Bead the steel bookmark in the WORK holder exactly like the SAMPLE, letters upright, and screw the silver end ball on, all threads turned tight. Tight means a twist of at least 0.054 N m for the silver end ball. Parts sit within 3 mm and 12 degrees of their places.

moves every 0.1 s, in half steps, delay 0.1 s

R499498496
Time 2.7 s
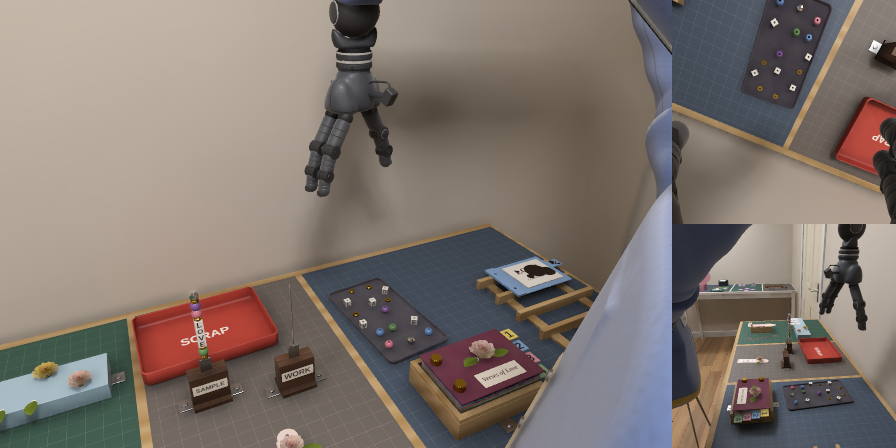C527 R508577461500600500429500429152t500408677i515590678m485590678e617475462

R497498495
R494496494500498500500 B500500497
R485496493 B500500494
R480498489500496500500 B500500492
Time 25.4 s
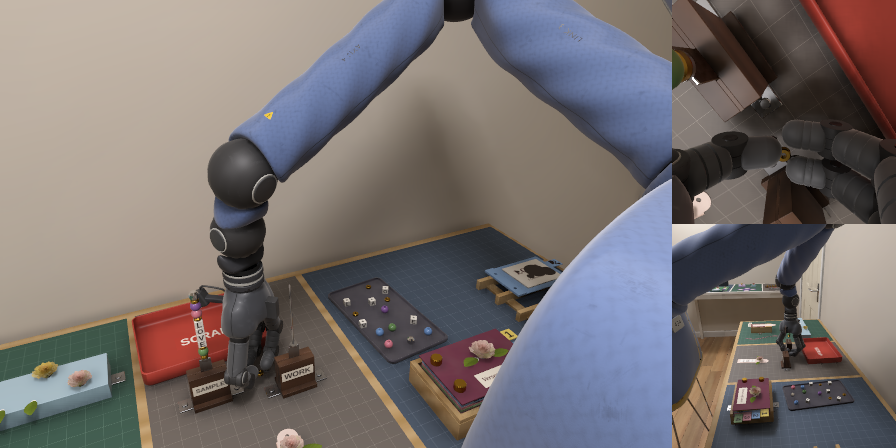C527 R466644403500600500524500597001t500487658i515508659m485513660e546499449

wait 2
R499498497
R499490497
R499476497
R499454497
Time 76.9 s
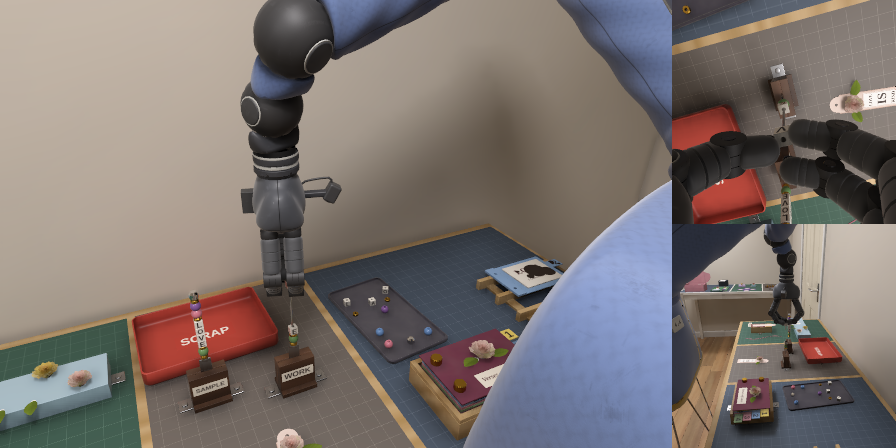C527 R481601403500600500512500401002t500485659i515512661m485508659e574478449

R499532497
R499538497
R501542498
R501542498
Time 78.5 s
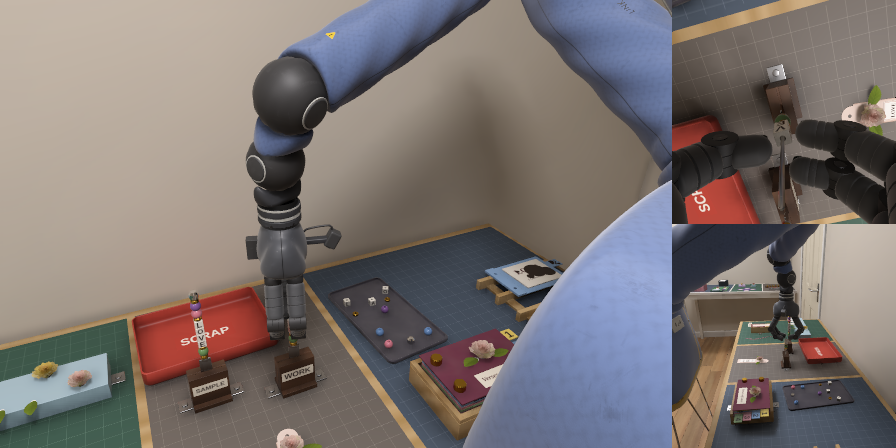C527 R481618403500600500512500401015t500480659i515518661m485517659e567488454

hold
Rm500501501
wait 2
R499484497e504486493
R499466497e512476489
R499436496
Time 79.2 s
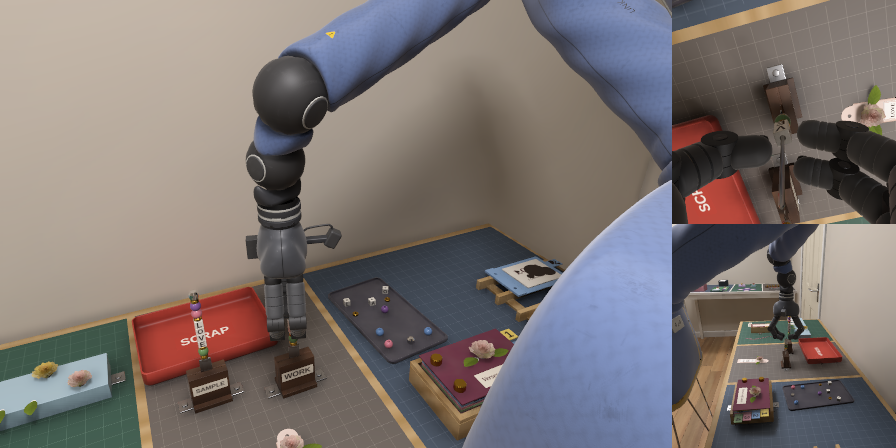C527 R480616403500600500512500401016t500480659i515519660m485518660e568485452

R501416498
R501410498
R502418501e531456477
R509438511
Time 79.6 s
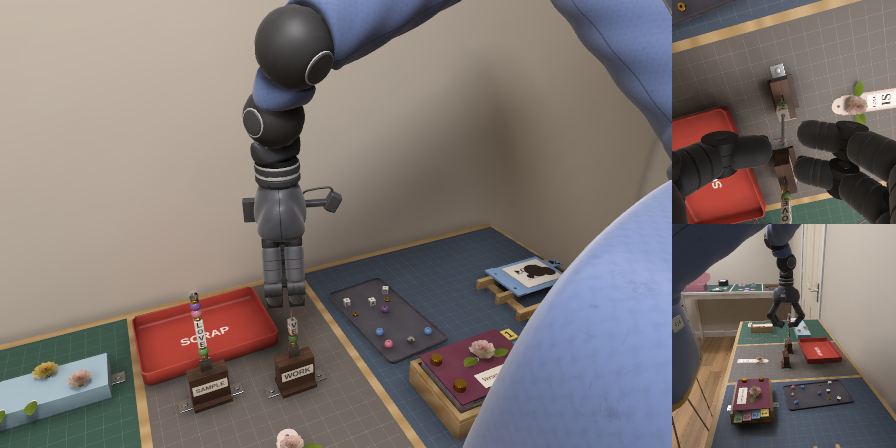C527 R481599403500600500512500401016t500480659i515519660m485518660e576476448

R519456525
R531482544
R543502559
R551522568e560518529
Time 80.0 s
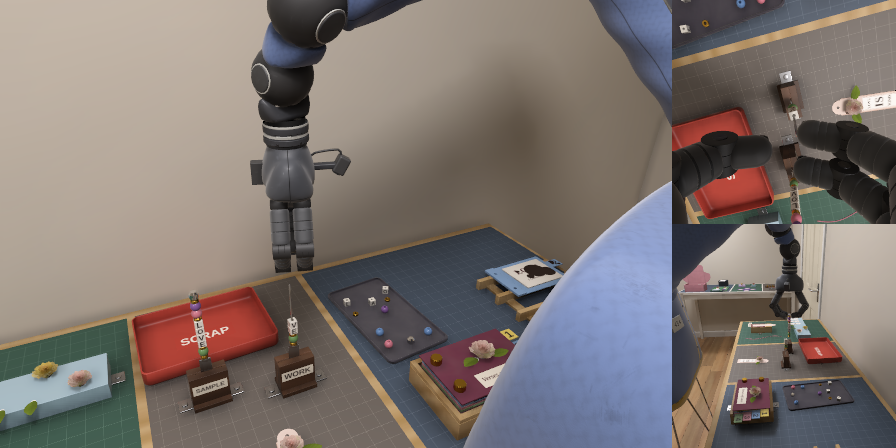C527 R486592411500600500512500401016t500480659i515519660m485518660e587474450

R555536574e561526531
R554546571e558534534
R552552570e556538534
R552554570e554540533
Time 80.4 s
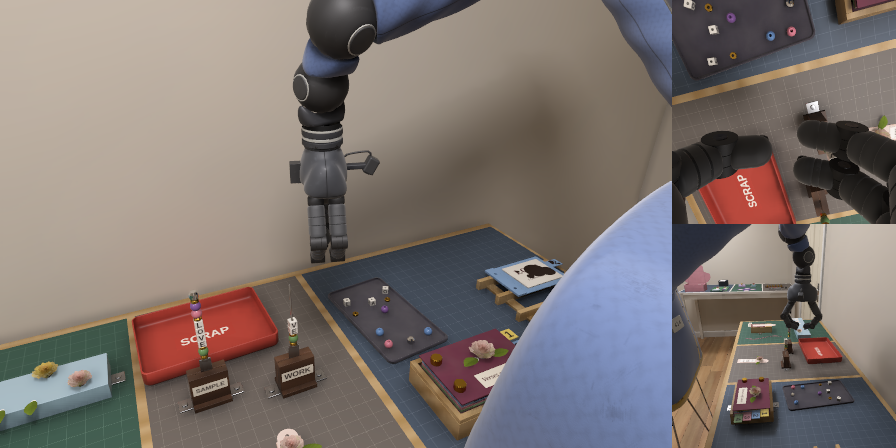C527 R498601427500600499512499401016t500480659i515519660m485518660e600481457

R552558570e552542532
R553558569e553542531
R553556569e552544528
R553556569e553544524
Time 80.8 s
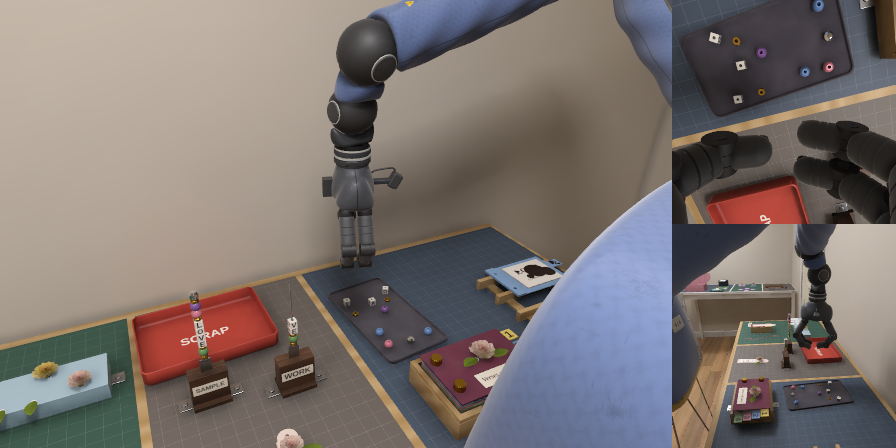C527 R510614443500600499512499401016t500480659i515519660m485518660e612490463

R551556568502502501500e550542521
R551556568
R550558565
R541562554
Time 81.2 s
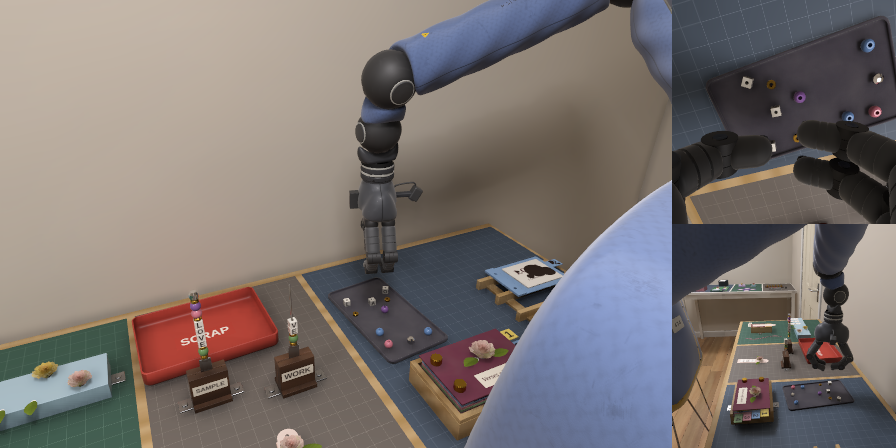C527 R521627459500600499511499401016t500480659i515519660m485518660e623499468

R531562540e518542517
R518556523e504534514
R509546511
R503532503
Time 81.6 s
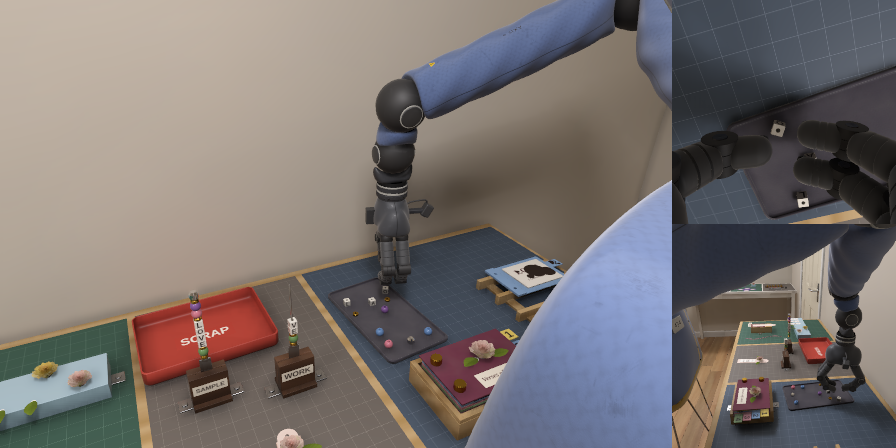C527 R527640467500600499511499401016t500480659i515519660m485518660e625507471

R501518498
R499506496
hold
hold
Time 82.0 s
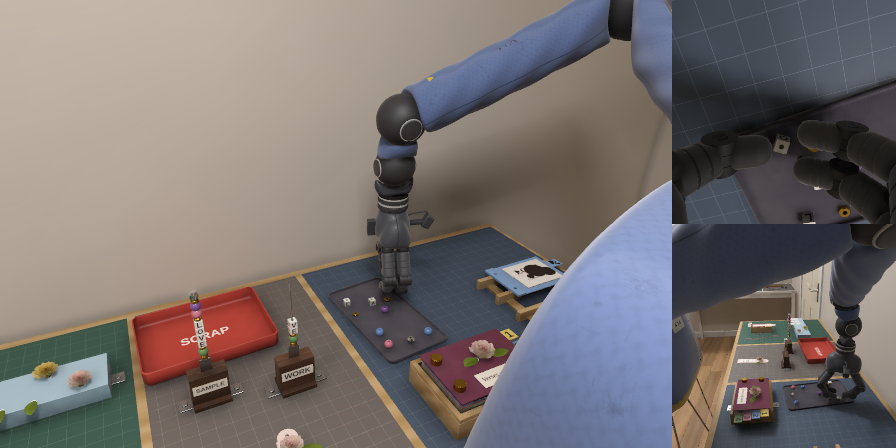C527 R528644467500600500511500401016t500480659i515519660m485518660e625508472

hold
R500500500501490498500
R499502502501480498500
R499502502500476500500
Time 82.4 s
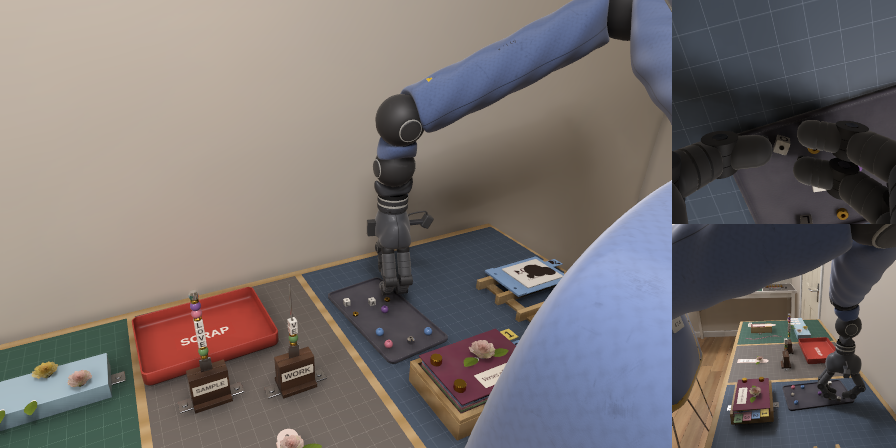C527 R527645468500600500518500402016t500480659i515519660m485518660e624508472

R500502500500476500500
R501508498500484500500
R501512498e495508503
R501512498
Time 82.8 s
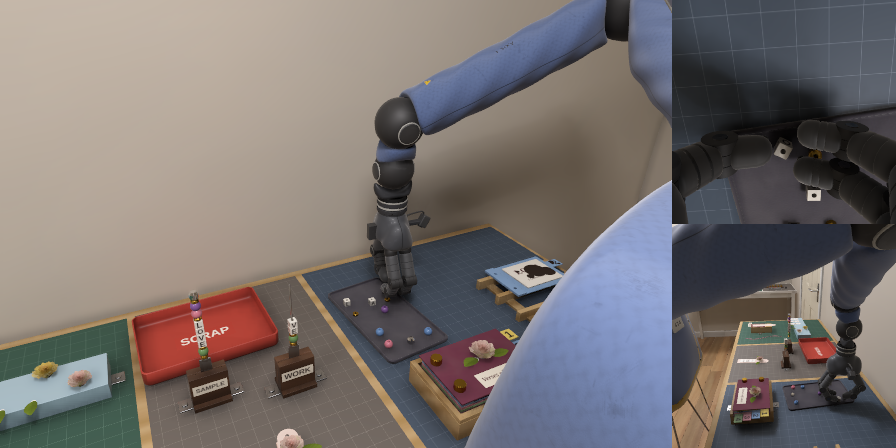C527 R528647468500600500530500404016t500480659i515519660m485518660e623509472

R499508497
hold
R499500497
Rt500504500i500496500m500496500
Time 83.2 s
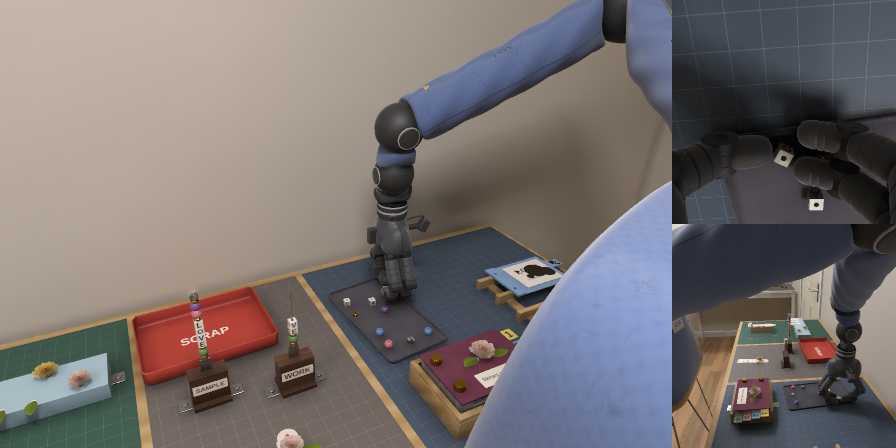C527 R528648468500600500529500404016t500480659i515519660m485518660e623510472

Rt500505500i500495500m500495500
Rt500505500i500495500m500495500
Rt500504500i500495500m500495500
Rt500503500i500495500m500495500
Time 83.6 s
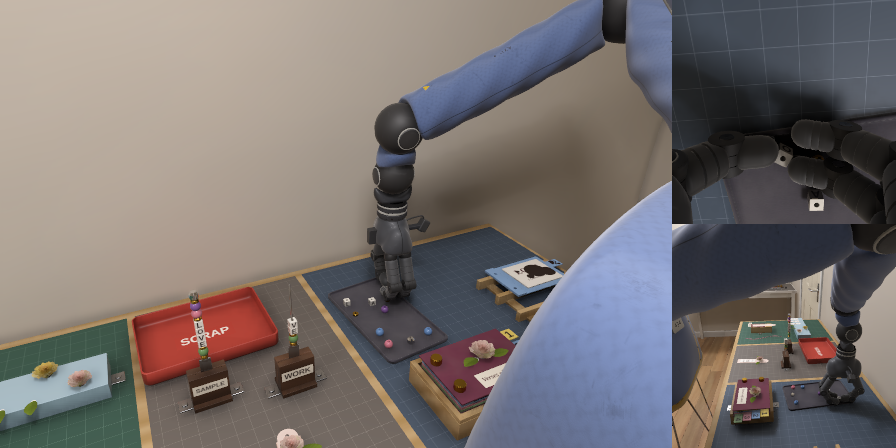C527 R528648468500600500529500404006t500485659i515513660m485513660e623510472

Rt500498500i500495500m500499500
Ri500495500m500500499
Rt500502499i500500499m500498499
Rt500504498i500500499m500496498
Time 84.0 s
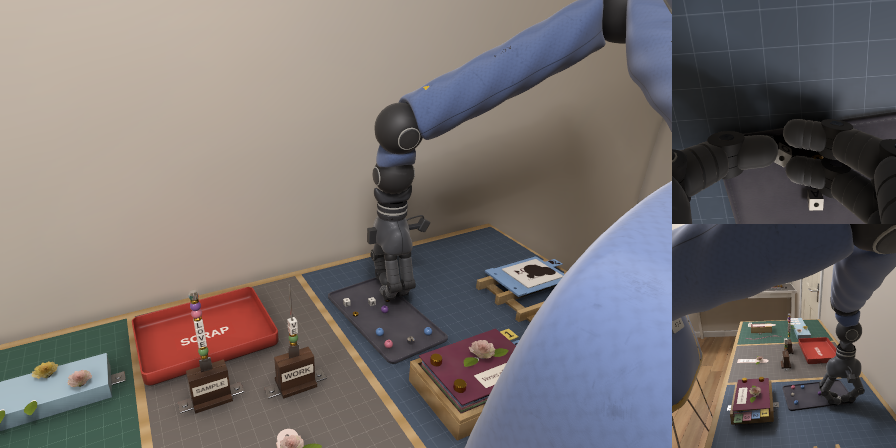C527 R528648468500600500529500404004t500484659i515508660m485513660e623510472

Rt500505498i500500499
Rm500495498
R499492497
R499484497
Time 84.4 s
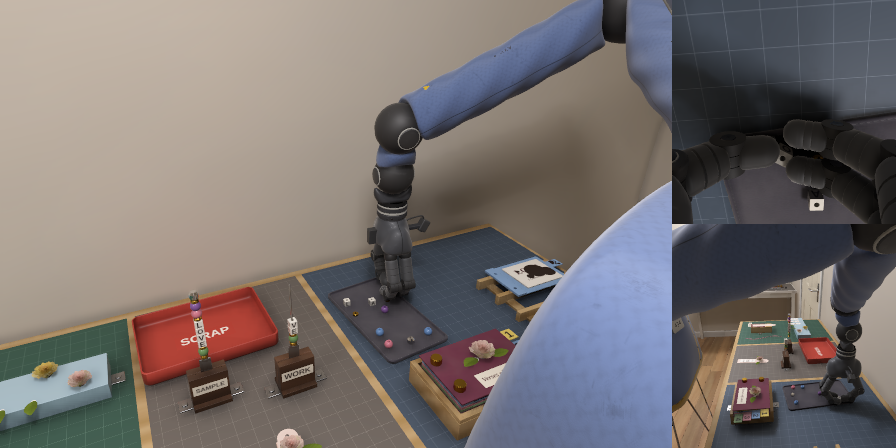C527 R528648468500600500529500404003t500485659i515509659m485513661e623509472

R499480497
R499478497
R499478497
R501480498
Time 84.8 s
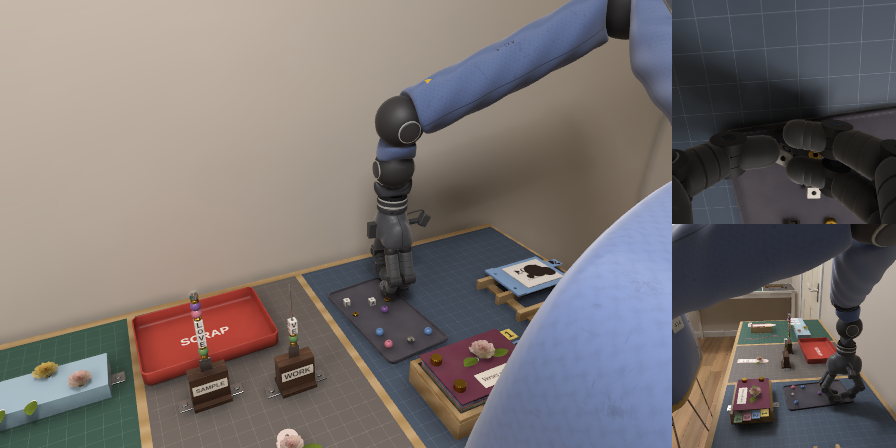C527 R527644468500600500530500404003t500485659i515509659m485513661e624507471

R501488498
hold
hold
R499484496
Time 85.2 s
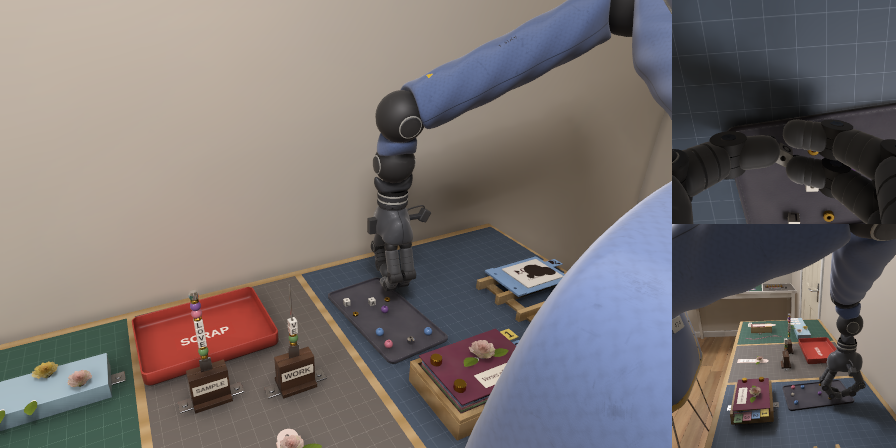C527 R528643468500600500529500404003t500485659i515509659m485513661e624507471

R496466492
R489448482500498500500e498470487
R479436470500494500500e489460484
R466434451500488500500e478460484
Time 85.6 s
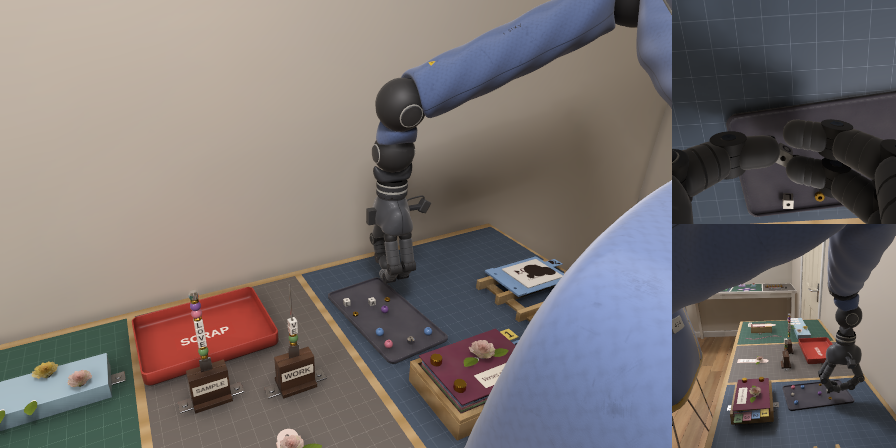C527 R525633465500600500531500405003t500485659i515509659m485513661e624500468

R458438437500482500500e466460482
R454440430499480497500
R450436428498480499500
R449438426500478500500
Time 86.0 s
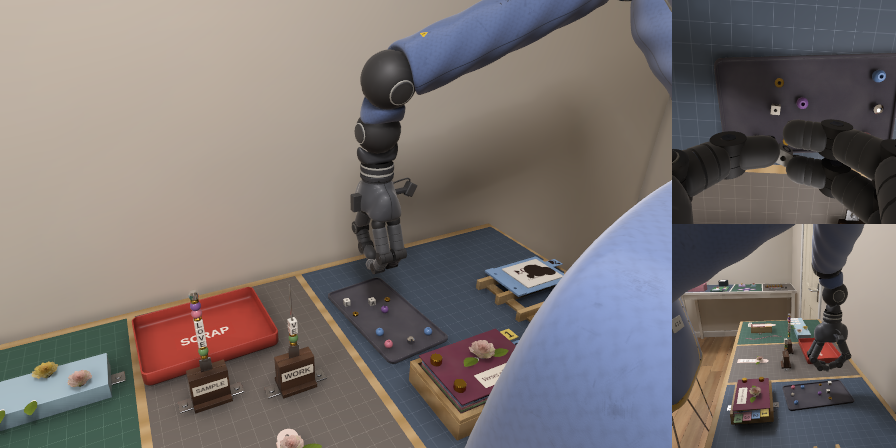C527 R516620451501600500544500410003t500485659i515509659m485513661e615491464

R452438425500478500500e456458475
R452438425498478499500e456458473
R451438426498478499500e458462473
R449440426498478499500e456464473
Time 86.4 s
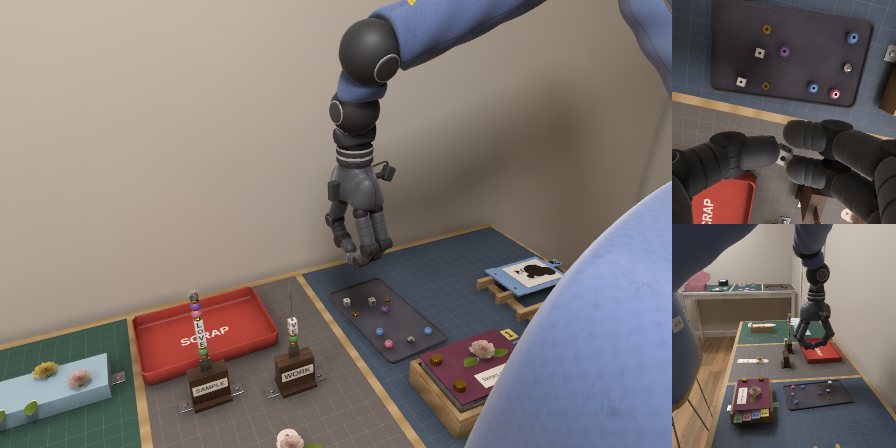C527 R505607435501600500559500419003t500485659i515509659m485513661e605481457

R450444424497478501500e455464470
R448448421497478501500
R448454421498480499500
R450466424498484499500
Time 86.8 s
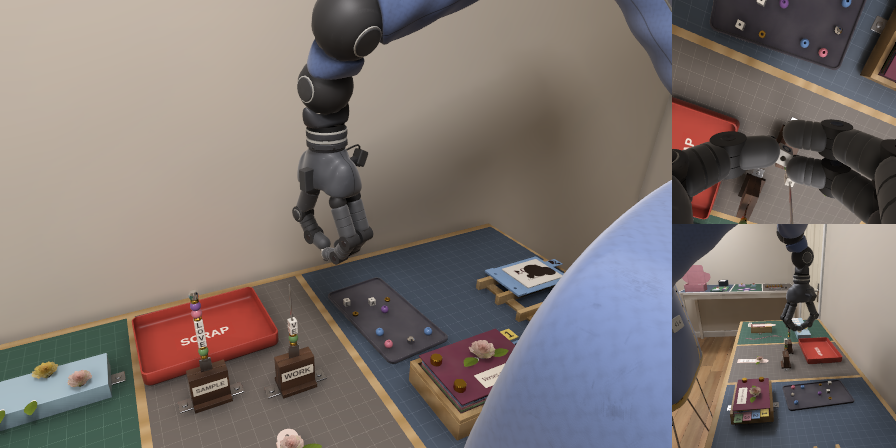C527 R494596418501600500571499430003t500485659i515509659m485513661e593473450

R453476431500488500500e449484476
R462486443e458490481
R471492454e468498489
R481498468e479502495
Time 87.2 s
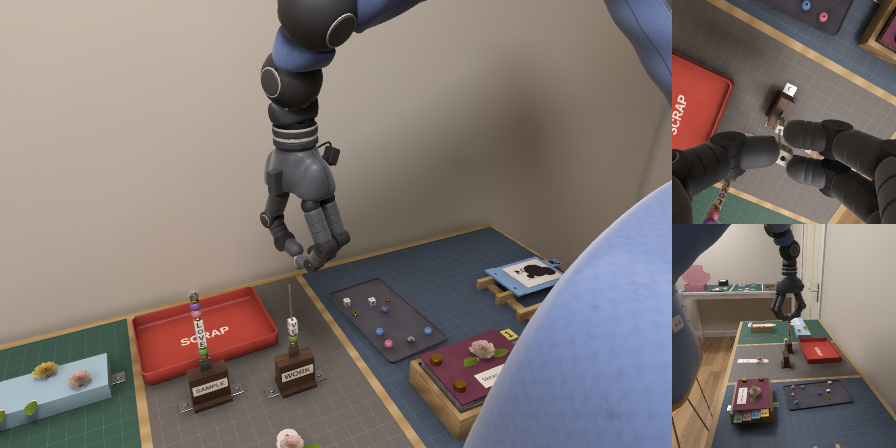C527 R486593406501600500575499434003t500485659i515509659m485513661e582469445

R488500479
hold
R497498495497500501500
hold
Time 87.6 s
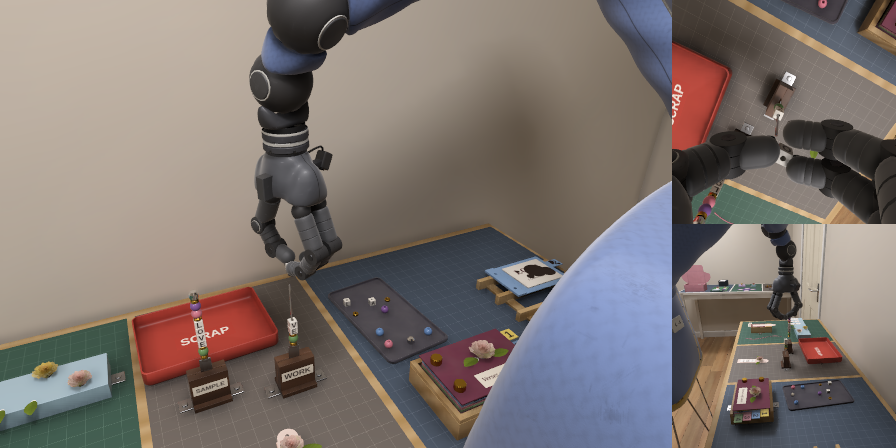C527 R485593404501600499575499434003t500485659i515509659m485513661e581470444

hold
R498504499
R495510503
R496512505502500501500
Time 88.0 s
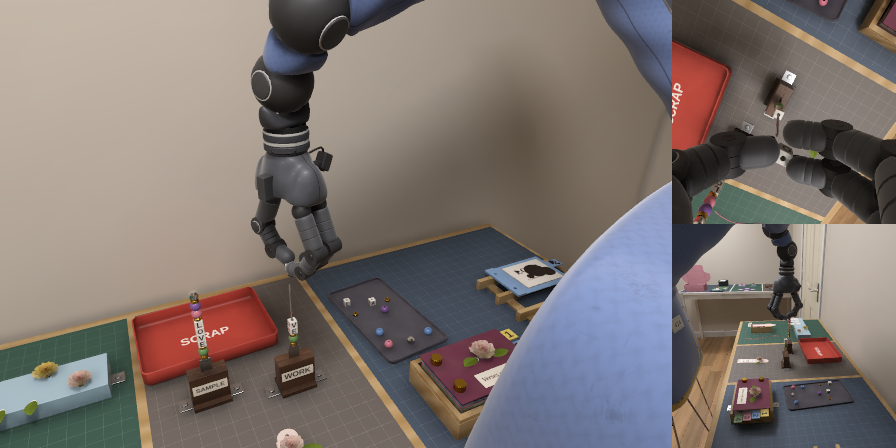C527 R484594404501600499575499434003t500485659i515509659m485513661e580471445

R496510505
R497512501
R499512497
R499512497
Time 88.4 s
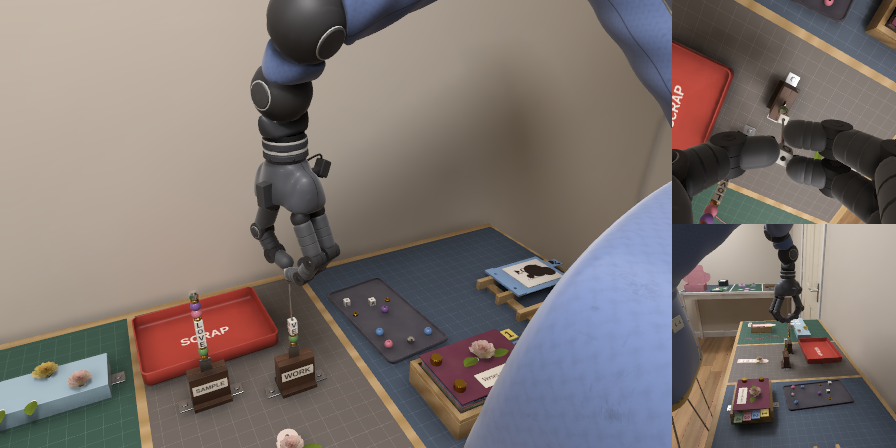C527 R484597405500600499575499434003t500485659i515509659m485513661e579472446

R501508498
R501508498
R499508497
R499508497
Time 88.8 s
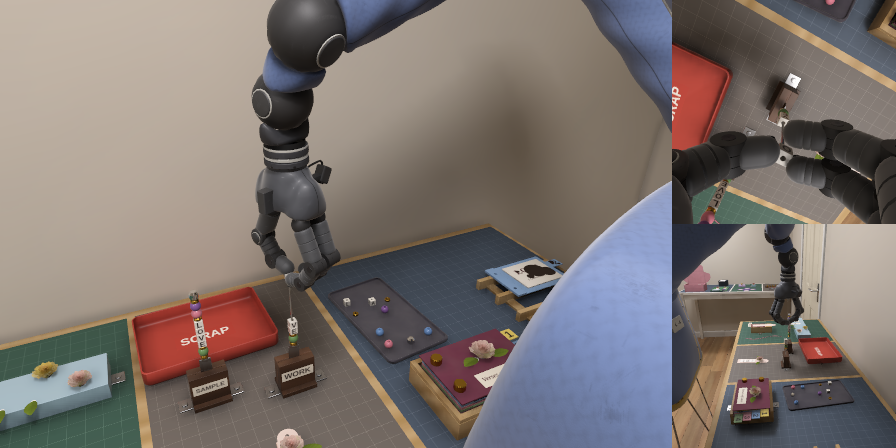C527 R484599405500600499575499434003t500485659i515509659m485513661e578474447

R499508496
R499514496
R499522497
R499534497e483516507
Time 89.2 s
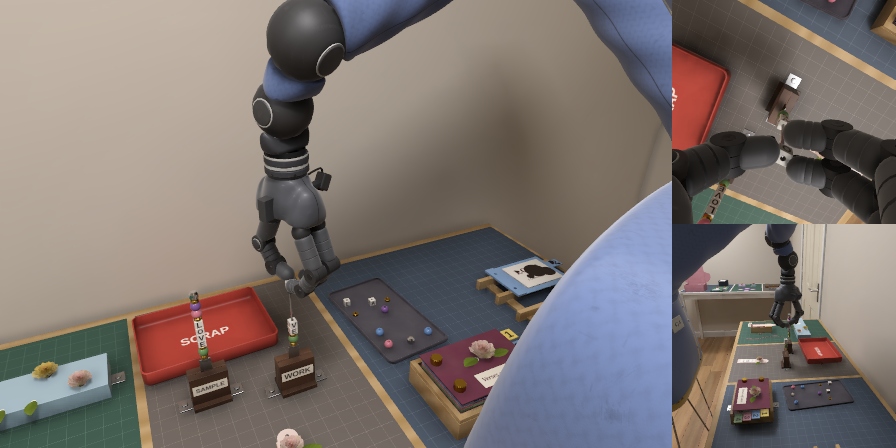C527 R484603405500600499575499434003t500485659i515509659m485513661e577476448

R499544497
R499550496
R499548497
R499530497
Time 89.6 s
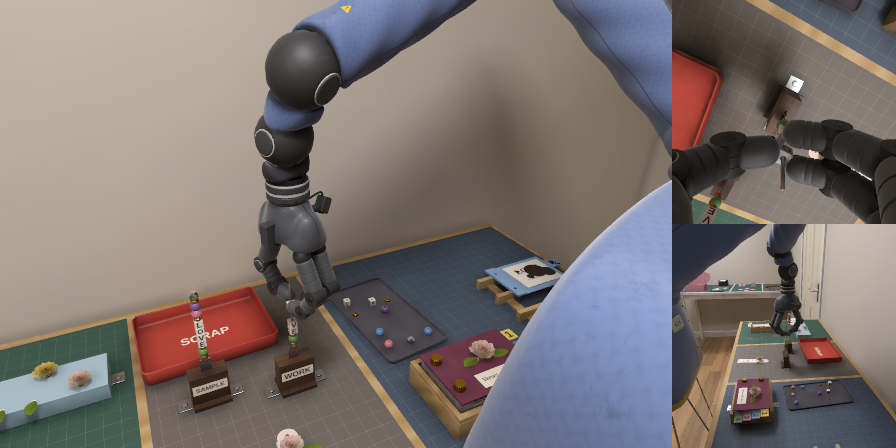C527 R484614405500600499575499434003t500485659i515509659m485513661e573481451

R501514498t500502499m500496498
R501502496t500501500m500498499
Rt500499500i500501500m500501500
Rt500498500i500503500m500503500
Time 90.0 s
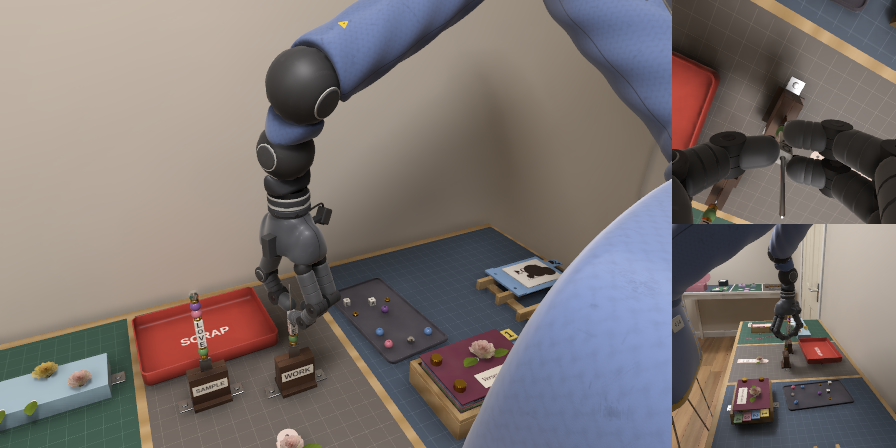C527 R484615405500600499575500434003t500485659i515509659m485513661e572482452

Rt500496500i500504500m500504500
R499498497501500498500t500495500i500506500m500505500
Rt500497500i500507501
R499498497
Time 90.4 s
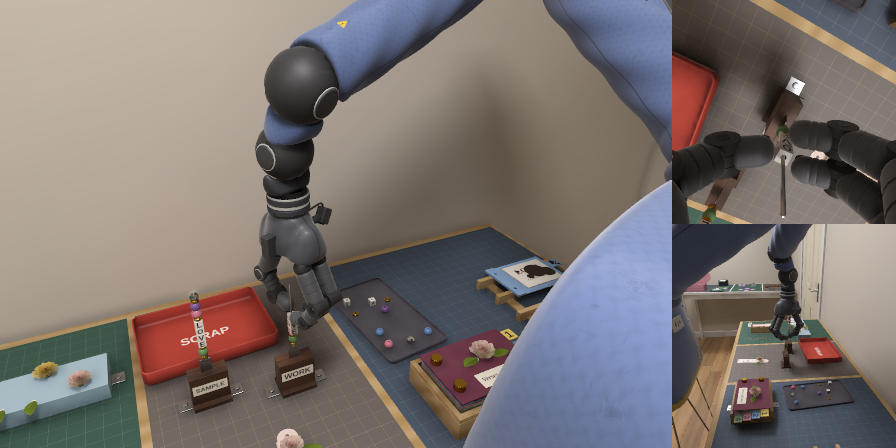C527 R484616405501600499575499434013t500480659i515515659m485518661e571482451

hold
Ri500502500m500500499
hold
Ri500501500
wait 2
R499482497
